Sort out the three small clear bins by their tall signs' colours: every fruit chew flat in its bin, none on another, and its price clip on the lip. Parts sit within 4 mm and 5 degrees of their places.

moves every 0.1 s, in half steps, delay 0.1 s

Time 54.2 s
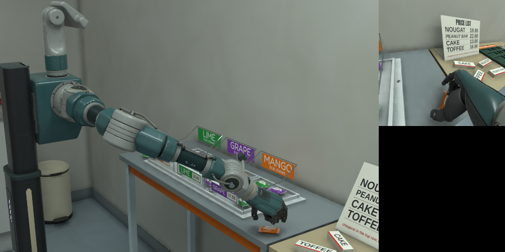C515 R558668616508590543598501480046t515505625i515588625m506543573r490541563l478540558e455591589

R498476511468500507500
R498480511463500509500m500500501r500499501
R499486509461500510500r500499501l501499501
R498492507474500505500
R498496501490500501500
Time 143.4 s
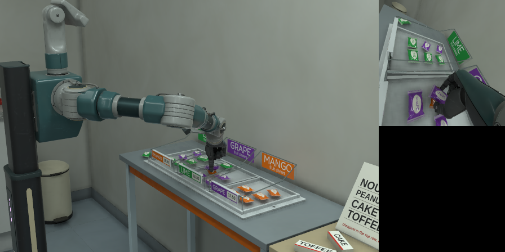C515 R517667728499600500510500600020t515522624i515570625m507543571r490540563l479540557e489589633

R517478494500520500500
R536476489500534500500
R552482484500548500500
R563490480500556500500
R563498480497558499500
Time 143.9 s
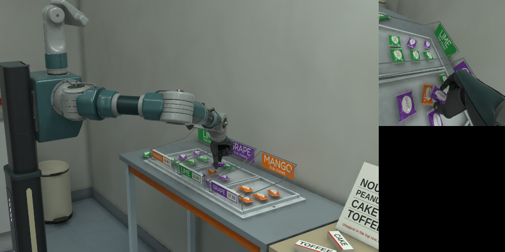C515 R525663726499600500533500594020t515522624i515570625m507543571r490540563l479540557e489585632

R555506483497552499500e507492519
R544512487500542500500e507498519
R525512491500526500500
R509508497499512498500
R500502500499504498500
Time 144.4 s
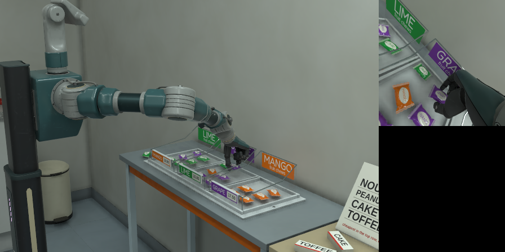C515 R539665722499600500568501573020t515522624i515570625m507543571r490540563l479540557e490583635

hold
hold
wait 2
R496506501500502500500
R496514501500504500500
R496520501500504500500
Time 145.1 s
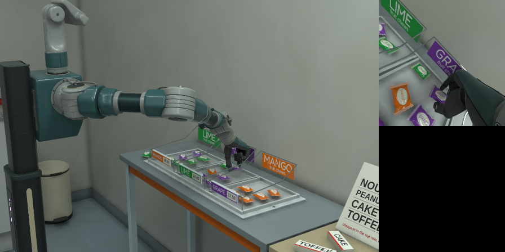C515 R539666722500600499570501572020t515522624i515570625m507543571r490540563l479540557e490584636

R496520501t500502500i500498500
R496520499t500501500i500499500
R497514499t500499500i500501500
R498506501t500499500i500501500
Rt500498500i500502500
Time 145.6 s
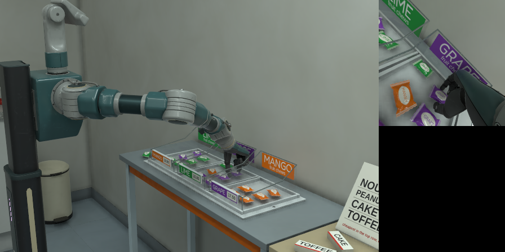C515 R539671722499600500571501571021t515521625i515571625m507543571r490540563l479540557e490586637

Rt500497500i500503500
Rt500498500
hold
hold
R488486502500508500500
